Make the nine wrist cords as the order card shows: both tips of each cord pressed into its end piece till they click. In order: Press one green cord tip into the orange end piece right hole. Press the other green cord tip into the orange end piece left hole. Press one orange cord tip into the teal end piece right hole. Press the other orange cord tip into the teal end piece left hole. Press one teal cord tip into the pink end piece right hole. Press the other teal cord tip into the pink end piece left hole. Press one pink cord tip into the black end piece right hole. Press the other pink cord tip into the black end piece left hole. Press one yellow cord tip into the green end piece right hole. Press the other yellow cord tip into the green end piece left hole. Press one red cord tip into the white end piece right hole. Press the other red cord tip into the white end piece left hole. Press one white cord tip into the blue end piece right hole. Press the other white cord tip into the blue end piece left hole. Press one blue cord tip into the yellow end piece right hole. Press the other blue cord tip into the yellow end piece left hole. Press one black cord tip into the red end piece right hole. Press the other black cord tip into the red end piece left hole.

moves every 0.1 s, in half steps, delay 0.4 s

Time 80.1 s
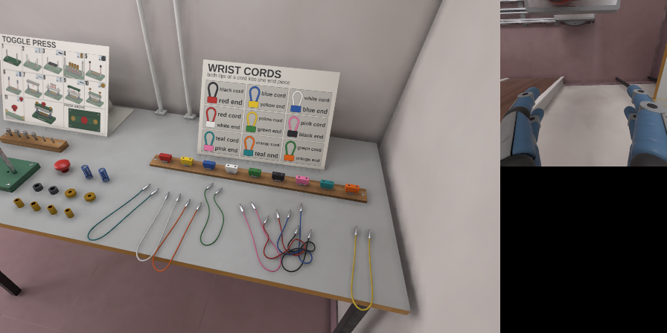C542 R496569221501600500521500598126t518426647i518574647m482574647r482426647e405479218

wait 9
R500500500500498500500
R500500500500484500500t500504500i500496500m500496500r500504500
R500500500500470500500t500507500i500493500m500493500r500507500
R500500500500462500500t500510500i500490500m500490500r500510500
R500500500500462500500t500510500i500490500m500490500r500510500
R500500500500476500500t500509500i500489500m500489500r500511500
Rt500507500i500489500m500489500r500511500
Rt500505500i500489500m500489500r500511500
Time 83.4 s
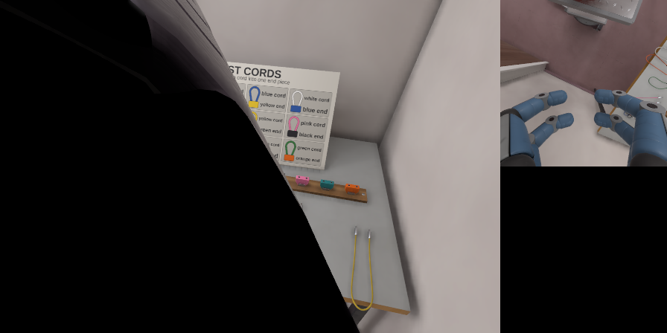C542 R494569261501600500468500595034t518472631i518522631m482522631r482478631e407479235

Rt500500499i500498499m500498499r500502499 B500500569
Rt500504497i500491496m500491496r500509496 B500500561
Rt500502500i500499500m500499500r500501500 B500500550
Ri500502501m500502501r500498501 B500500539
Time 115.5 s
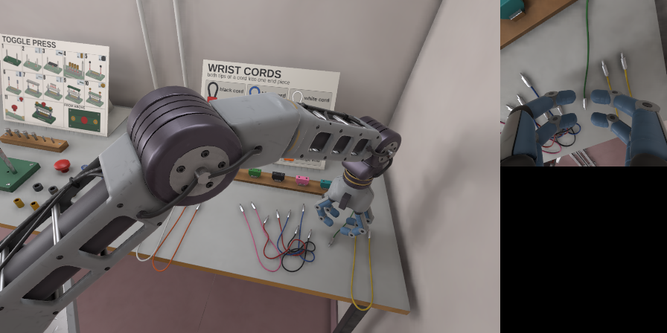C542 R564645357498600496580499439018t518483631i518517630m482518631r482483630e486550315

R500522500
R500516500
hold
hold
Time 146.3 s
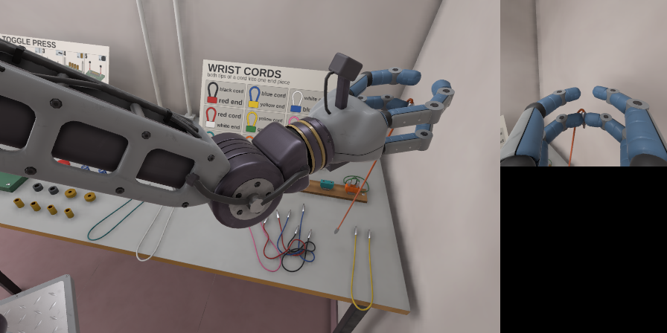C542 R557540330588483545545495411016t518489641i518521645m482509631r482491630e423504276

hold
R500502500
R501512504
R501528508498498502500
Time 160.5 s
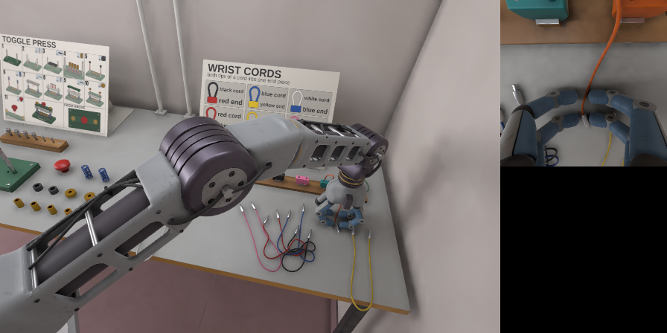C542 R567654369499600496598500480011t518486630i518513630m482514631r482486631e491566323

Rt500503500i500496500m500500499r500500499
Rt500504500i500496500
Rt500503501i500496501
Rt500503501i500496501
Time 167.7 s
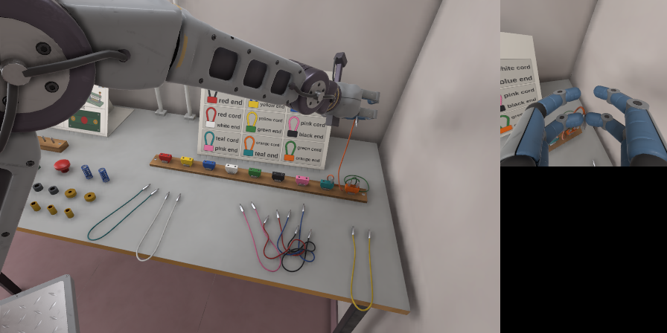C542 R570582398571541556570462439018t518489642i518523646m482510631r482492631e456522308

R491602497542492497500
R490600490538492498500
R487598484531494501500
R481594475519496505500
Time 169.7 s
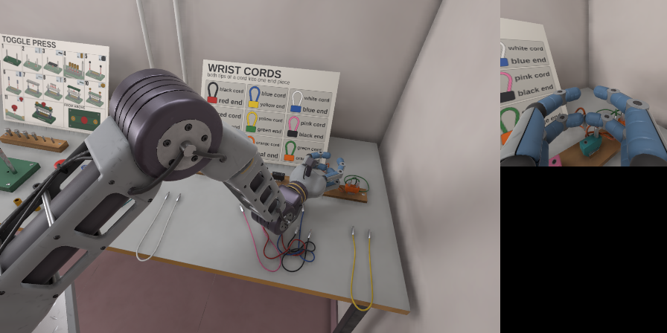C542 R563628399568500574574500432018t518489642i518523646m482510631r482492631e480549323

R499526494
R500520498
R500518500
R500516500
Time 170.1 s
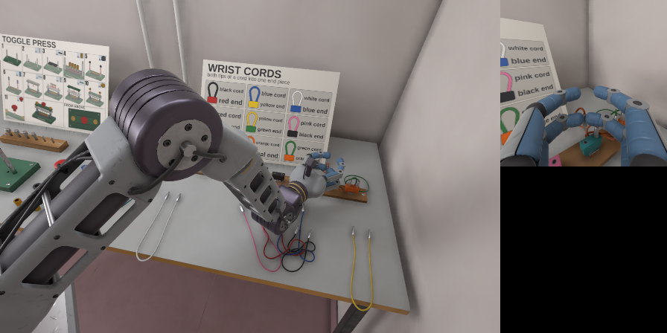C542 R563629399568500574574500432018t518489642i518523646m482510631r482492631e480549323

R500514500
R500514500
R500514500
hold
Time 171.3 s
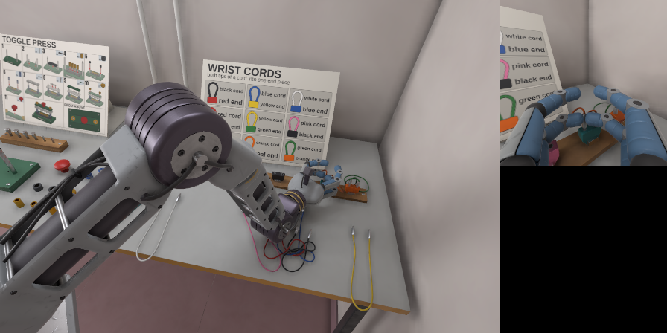C542 R563635399568499574574499432018t518489642i518523646m482510631r482492631e482554324

R500514500
hold
hold
R500506500t500501499i500501501m500473478r500527478
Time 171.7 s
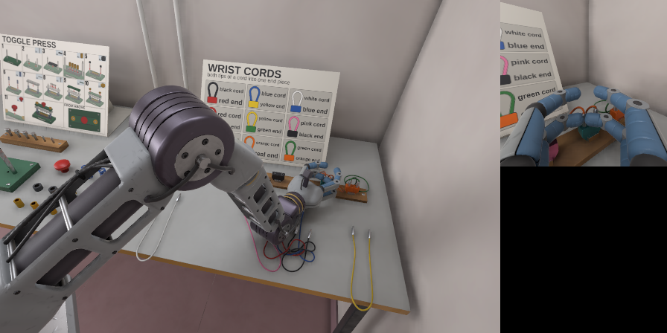C542 R563637399568499574574499432018t518489642i518523646m482509630r482492631e483555325

R500500500m500486492r500514492
Rt500499500i500499500m500499500r500501500
R500500500i500500499m500500501r500500501
R500500500t500498501i500501500m500501500r500499500
Rt500498500
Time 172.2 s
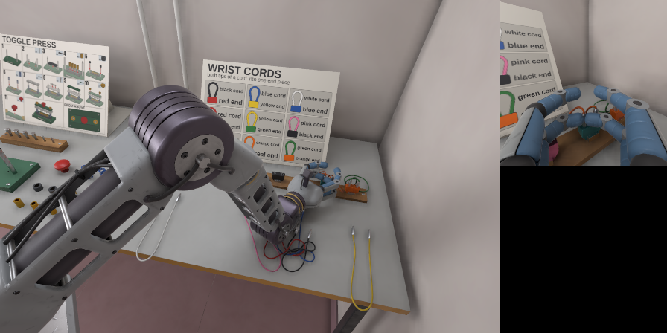C542 R563637399568500574574499432018t518489641i518523646m482509630r482492631e483555325

R500498500t500498498i500506501m500503499r500497499
R495498497t500495496i500512501m500507499r500492499
R487496486t500496493i500518501m500508499r500490499
R480494477t500495493i500517500m500505500r500493500
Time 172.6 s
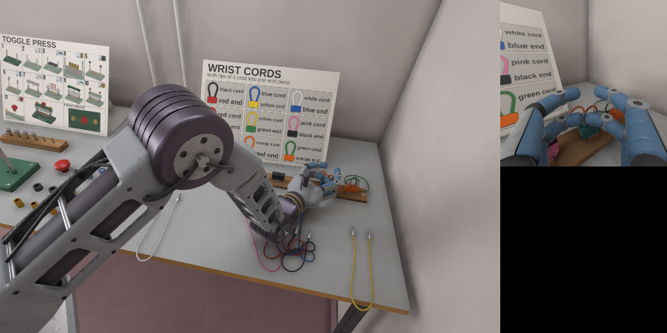C542 R563636398568500574574499432019t518488641i518524646m482510631r482491632e483555325

R473484472500500502500t500497494i500513500r500497500
R465476472496500503500t500499496
R445460477488498500500r500501500
R427450488475496494500i500501499
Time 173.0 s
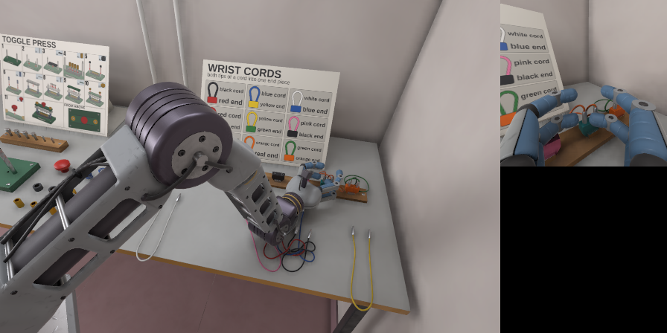C542 R561636397568500574574499432037t518484636i518537647m482516630r482483630e482554324

R413440501455492483500i500499499
R410442509437486474500i500498500
R409446512429480467500i500498500
R407454512429476467500i500497499
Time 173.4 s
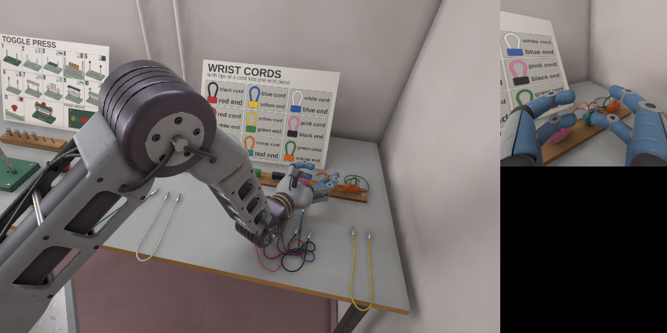C542 R552630392567504574574496433048t518482631i518546647m482517630r482482631e478545321

R402464511429472467500i500497497
R400472509429468467500i500497496
R398484507430462469500i500498496
R395490506432458469500i500498496
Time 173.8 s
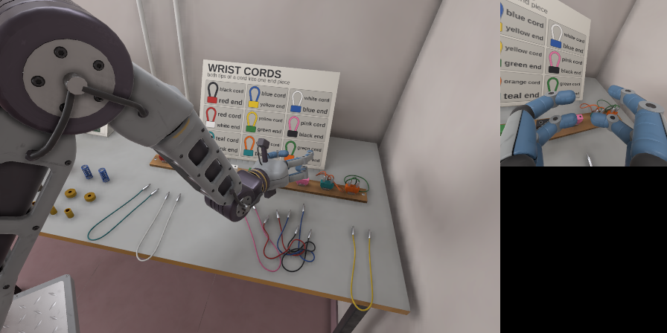C542 R534620393563524574575456451046t518482631i518545647m482517630r482483630e460527315

R397496503434452471500i500498496
R397500505436448470500i500497496
R401502505439442466500i500497496
R403506504443438463500i500497496
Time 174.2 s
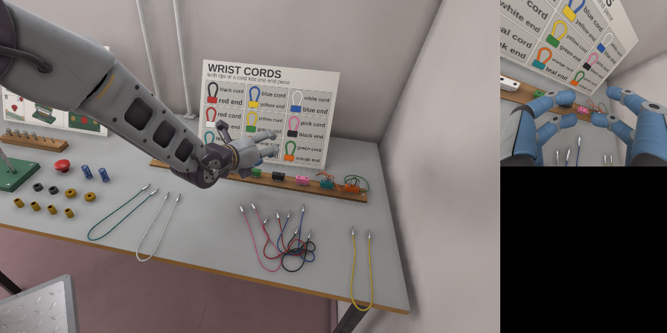C542 R513615395554546571567426497042t518482631i518540642m482517630r482483630e442515307

R403508504447442477500i500498496
R399510505448454495500i500498496
R405508504449454497500i500498496
R414508505451442488500i500498497
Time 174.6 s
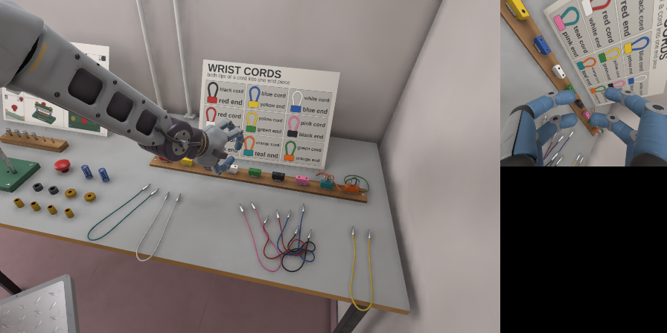C542 R492616395542564564539424551038t518482631i518537637m482517630r482483630e430509301

R418508506455430483500i500497497
R412510505453424486500
R403512504451420488500i500497499
R399514505450416492500i500497500
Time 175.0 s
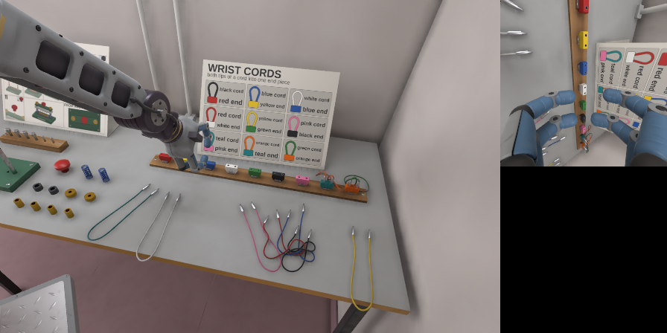C542 R473618395528582550509446584035t518482631i518533633m482517630r482483630e423507298

R402514507453416496500i500497500
R410514505458422501500i500497500
R424512505464432504500i500497500
R446508503474450502500i500497500
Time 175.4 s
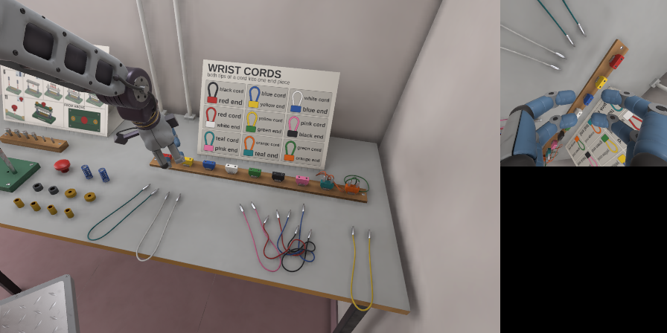C542 R454621396515593532457477587032t518482631i518531630m482517630r482483630e420508301

R466504504484470503500i500497500
R486502500492486501500i500497500
R496502501i500497500
Ri500497500
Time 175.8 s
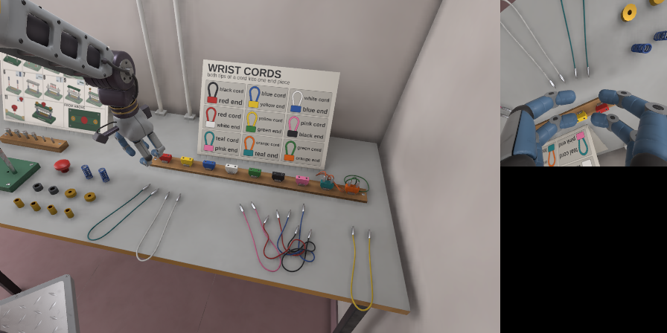C542 R437623396504599509419498558029t518482631i518527630m482517630r482483630e418511310

Ri500497500
Ri500497500
Ri500497500
Ri500496500
hold
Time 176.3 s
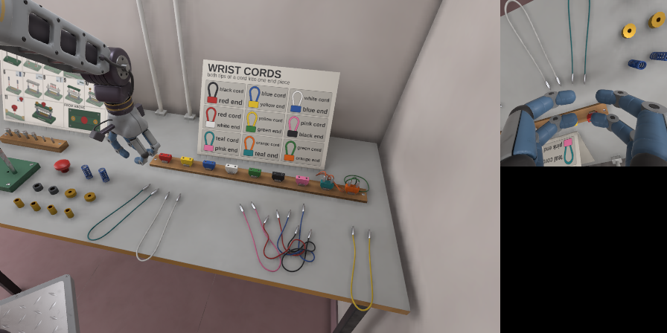C542 R433624396503600505413501550024t518482631i518523630m482517630r482483630e417512314

Ri500497500
R498508498502502500500
R495520495504502499500
R488546488508504501500
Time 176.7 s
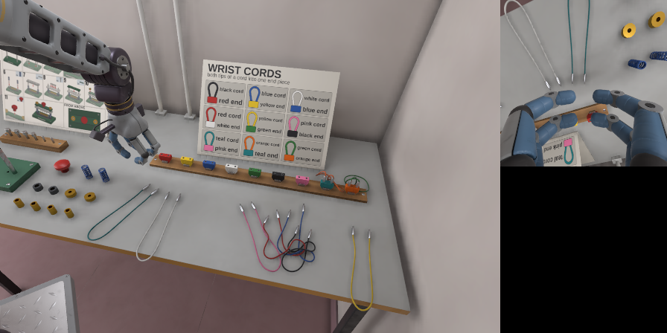C542 R433624396503600505413501550021t518482631i518519630m482517630r482483630e417512314

R482574479510506500500
R480594477504506501500
R480598479496504501500
R488584488492502501500
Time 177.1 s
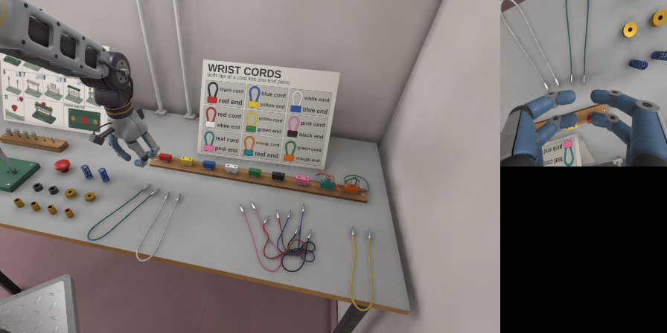C542 R433627395504600506414500551018t518482631i518517630m482517630r482483630e417512314

R493558493492500501500
R498538498494500501500
R500528500
R500522500
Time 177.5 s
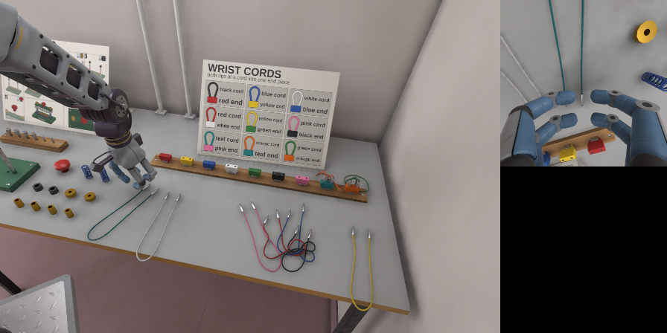C542 R429645391503600507416499554018t518482631i518517630m482517630r482483630e417515319

R500516500
R496508503
R491504506
R487502508
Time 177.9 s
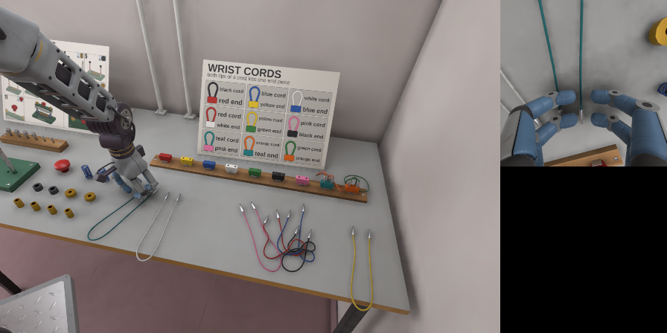C542 R429653391503600504416500554018t518482631i518517630m482517630r482483630e417519327

R486502511
R486502511
R485502509
R489502506
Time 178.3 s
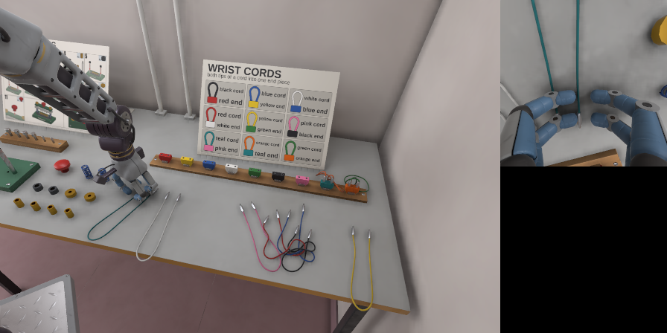C542 R427654392503600504416500554018t518482631i518517630m482517630r482483630e417520328

hold
R502502500
R508500497t500501500i500501501
R509502494
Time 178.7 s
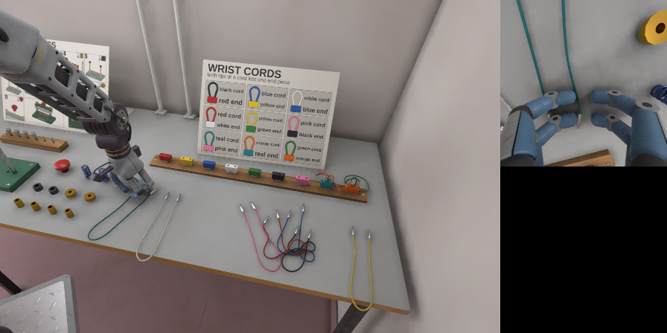C542 R424655393503600504416500554018t518483630i518517630m482517630r482483630e416520329

R506506497
R502508498
Rt500499501
hold
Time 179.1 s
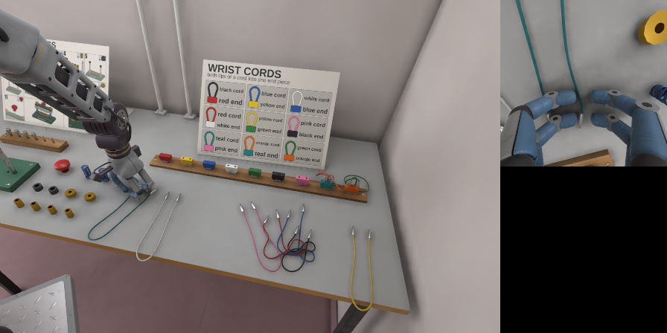C542 R425654393503600504416500554018t518483630i518517630m482517630r482483630e416520330

Ri500500502
hold
Rt500498502
hold
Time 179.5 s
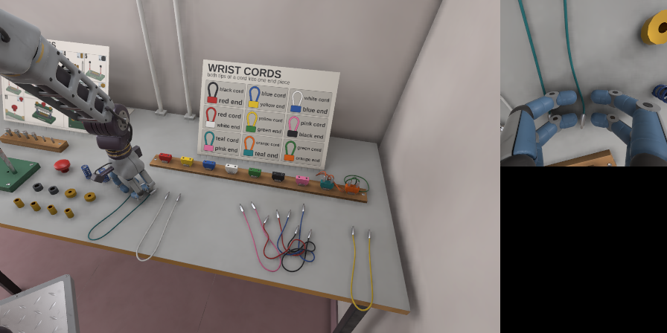C542 R425655393502600504416500554018t518484630i518517630m482517630r482483630e416520329

Rt500499502m500499500r500501500
Rt500503501i500496501m500496500r500504500
Rt500504501m500495500r500505500
R500508500m500495500r500505500
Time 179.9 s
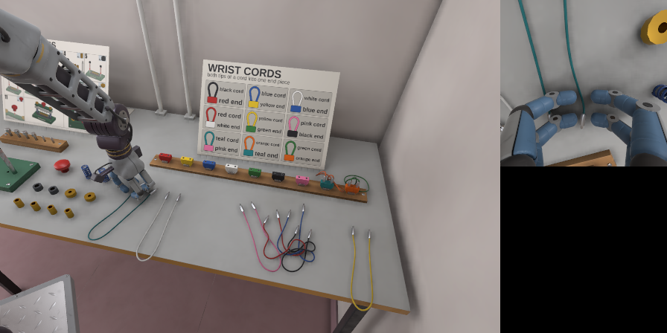C542 R425655393502600504416500554018t518484630i518517630m482517630r482483630e416520329

R500508500t500503501i500496501m500495500r500505500
Rt500502501i500496501m500495500r500505500
Rt500502501i500496501m500495500r500505500
Rt500502501i500496501m500499500r500501500
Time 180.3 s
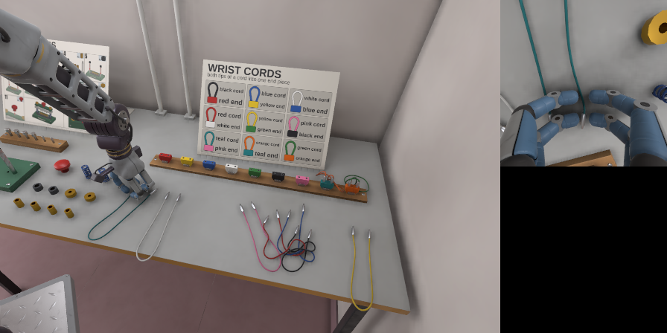C542 R425655393502600504416500554011t518487630i518514630m482514631r482486631e416520329

Rt500503501i500496501
Rt500503501i500496501m500501500r500499500
Rt500503501i500496501
Rt500503501i500496501
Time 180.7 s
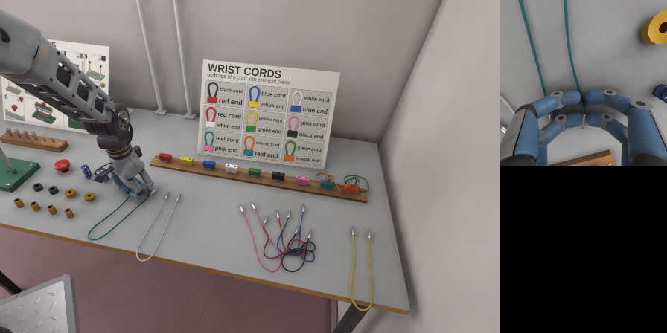C542 R425655393502600504416500554004t518490630i518510630m482510631r482490631e416520330

Rt500503501i500496501
hold
Rt500500499i500498500m500497499r500503499
Rt500502498i500495497m500494497r500506497
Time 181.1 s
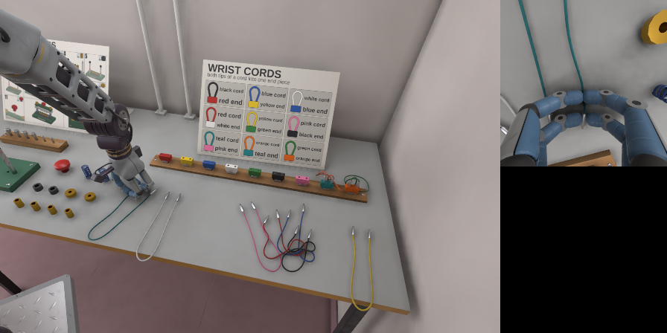C542 R425655393502600504416500554000t518493630i518506630m482511631r482489631e416520330

Rt500503497i500494496m500493496r500507496
Rt500503499i500495498m500495497r500505497
hold
Ri500494498m500494497r500506497
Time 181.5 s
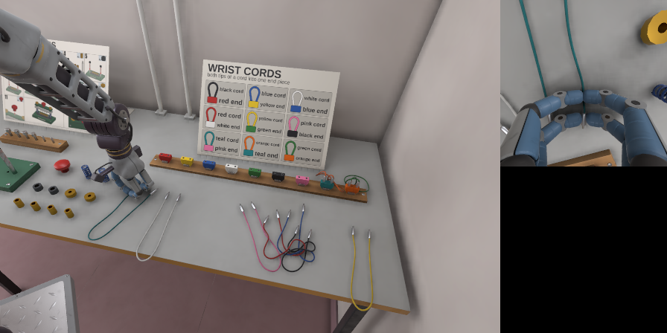C542 R425655393502600504416500554000t518493630i518506630m482510631r482490631e416520329

Ri500495498m500495498r500505498
hold
hold
hold
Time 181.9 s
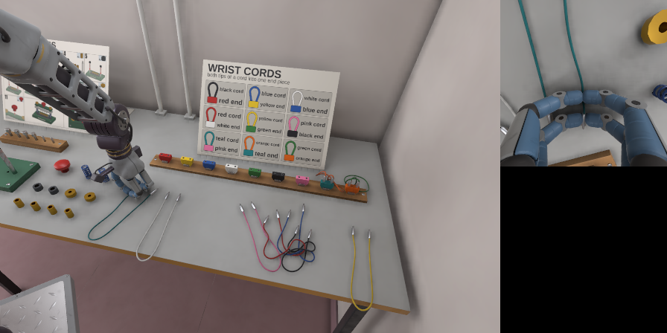C542 R425655393502600504416500554000t518493630i518506629m482509630r482491630e416521330

hold
hold
hold
hold
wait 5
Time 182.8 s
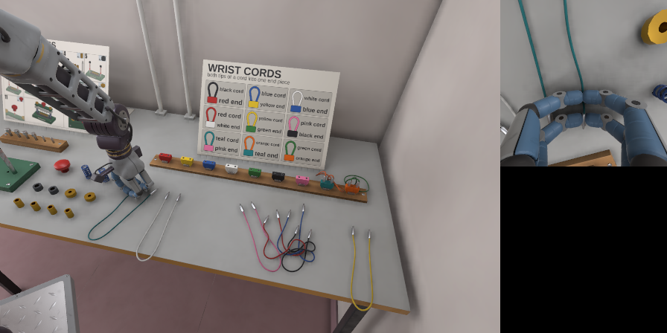C542 R425655393502600504416500554000t518493630i518506630m482509630r482491630e416520330

hold
hold
R500504498
R500500498
R500494498
R500488500t500503498i500494497r500506497
Rt500504498m500494497
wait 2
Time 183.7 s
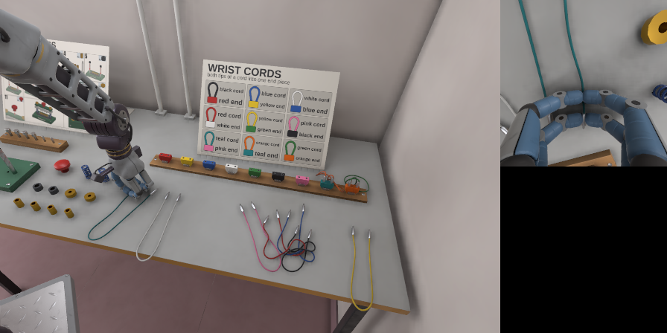C542 R425655393503600504416500554000t518493630i518506630m482509630r482491630e416520329

R500490500t500506497i500491495m500491495r500509495
R500480500t500506496i500490494m500490494r500510494
R500474500t500507496i500489494m500489494r500511494
R500472500t500507495i500488492r500512493
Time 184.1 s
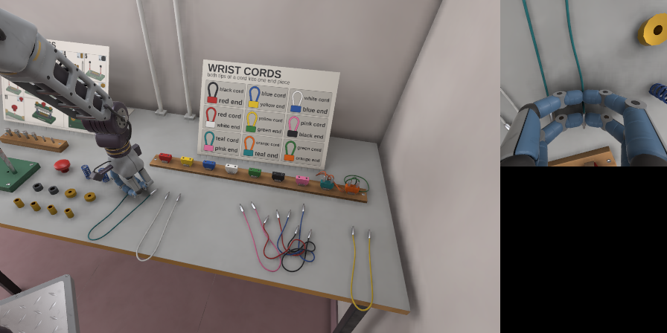C542 R425653393503600504416500554000t518493630i518506630m482509630r482491630e416520328

R500470500t500508495i500487492m500488493
R500466500t500509494i500487491m500487492r500513492
R500466500i500486491m500486492r500514492
R500466502t500510493i500485490m500485491r500515491
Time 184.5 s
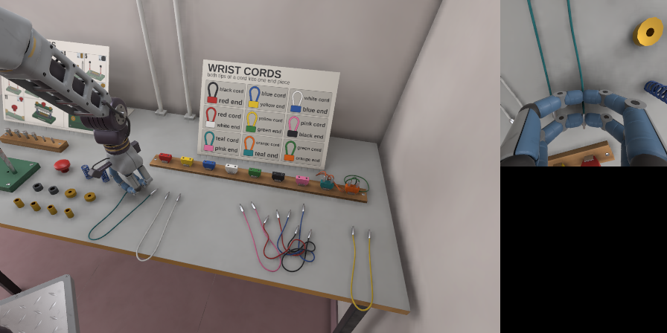C542 R425650393503600504416500554000t518493631i518506630m482509630r482491630e416518326

R500466502i500484489m500484490r500516490
R500466500t500511492
R500466500i500483488m500483489r500517489
R500468500t500512491i500482487m500482488r500518488
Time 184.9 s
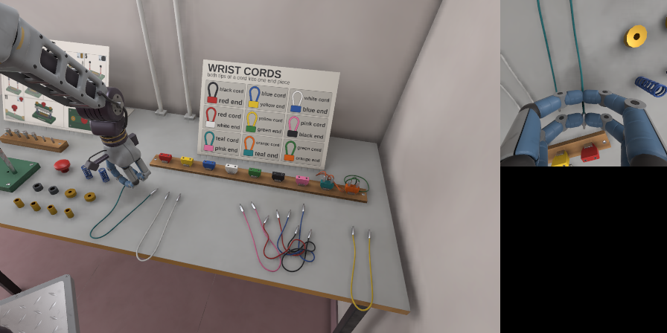C542 R425643393503600504416500554000t518493631i518505631m482509630r482491630e415516322

R500470500r500519487
R500472500t500513491i500481486m500481487
R500476500t500513490i500480485m500480486r500520486
R500480500t500514490m500479486
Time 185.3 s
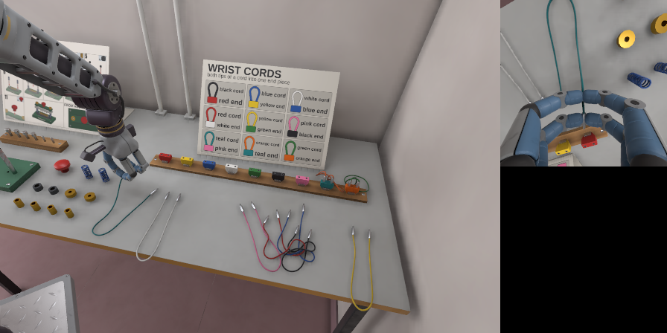C542 R425636393503600504416500554000t518493631i518505631m482509630r482491631e415514318

R500484500t500514489i500479484m500479485r500521485
R500488502t500515489i500478483m500478484r500522484
Rt500515488r500523483
Rt500516488i500477482m500477483
